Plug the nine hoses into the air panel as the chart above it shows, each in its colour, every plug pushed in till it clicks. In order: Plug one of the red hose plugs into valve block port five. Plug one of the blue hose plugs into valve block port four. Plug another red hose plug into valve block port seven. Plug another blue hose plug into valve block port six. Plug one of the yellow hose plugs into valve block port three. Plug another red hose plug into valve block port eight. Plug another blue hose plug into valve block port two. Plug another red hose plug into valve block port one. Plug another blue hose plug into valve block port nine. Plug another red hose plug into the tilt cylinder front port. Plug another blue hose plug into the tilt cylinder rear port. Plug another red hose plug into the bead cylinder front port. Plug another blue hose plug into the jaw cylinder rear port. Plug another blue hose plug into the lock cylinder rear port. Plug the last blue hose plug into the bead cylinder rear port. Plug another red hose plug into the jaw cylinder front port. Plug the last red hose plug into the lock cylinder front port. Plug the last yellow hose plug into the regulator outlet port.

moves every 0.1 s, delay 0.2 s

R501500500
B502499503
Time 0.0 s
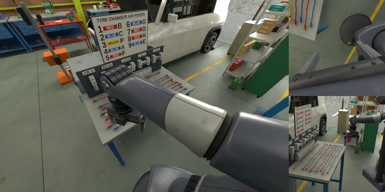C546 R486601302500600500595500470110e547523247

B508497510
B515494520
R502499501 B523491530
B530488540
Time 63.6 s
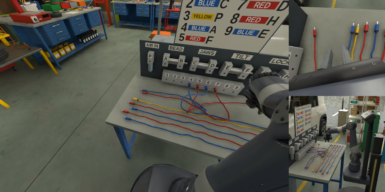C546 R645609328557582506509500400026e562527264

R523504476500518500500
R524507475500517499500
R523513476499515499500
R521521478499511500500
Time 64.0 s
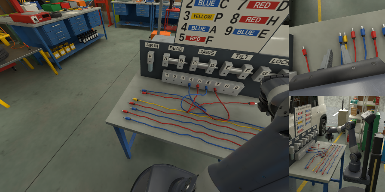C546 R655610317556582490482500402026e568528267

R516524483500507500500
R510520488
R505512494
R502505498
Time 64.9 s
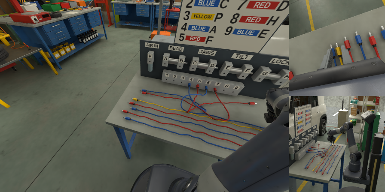C546 R664621308554582482468500405026e577532271

R512506494
R515511492
R514514492500499500500
R509515495
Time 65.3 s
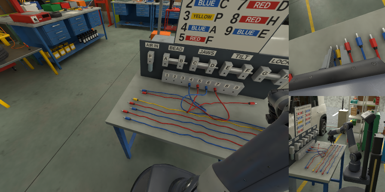C546 R667623307554582481468500405020e578533271

R503512498500500500519
R500506500
hold
hold
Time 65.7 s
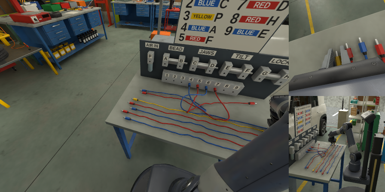C546 R671629305554582482468500405025e583535273

R498500500500500500484
R495500501
R491499503
R487499505
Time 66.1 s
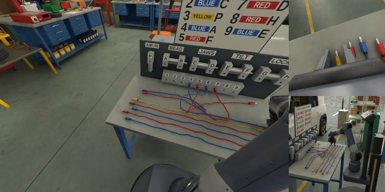C546 R671629305554582482468500405033e583535273

R486500505
R487500504
R490499503
R494499502
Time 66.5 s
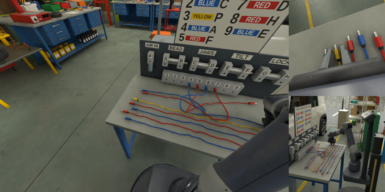C546 R666629307554582482468500405023e580534273

hold
hold
R500500499500500500476
hold
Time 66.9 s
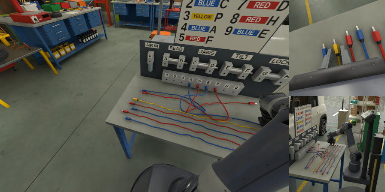C546 R663629308554582482468500405023e579533273

hold
hold
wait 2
R499492500
R499482500500499500500
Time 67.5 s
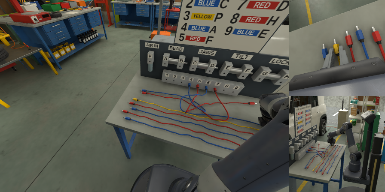C546 R663629308554582482468500405015e579533273

R497470502500495500500
R494463504500491500500
R491467506500486500500
R490477508500483500500
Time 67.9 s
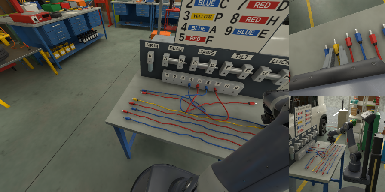C546 R663622308555582483471500404015e575531270

R490481508500482500500
R490482509501482500500
R490482508501482500500
R489483508500481501500
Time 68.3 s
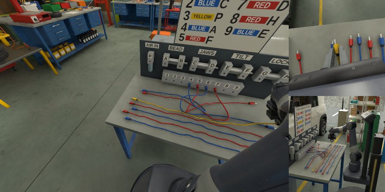C546 R659611311557582496495499400015e567527263

R489483509500481501500
R489483509500482500500
R489482509500481500500
R489482509500481501500
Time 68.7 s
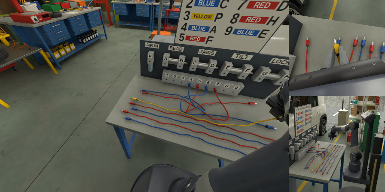C546 R655604315556582511519500402015e561525257

R489482508500482501500
R489483508500482500500
R489483509500481500500
R490482509500481500500
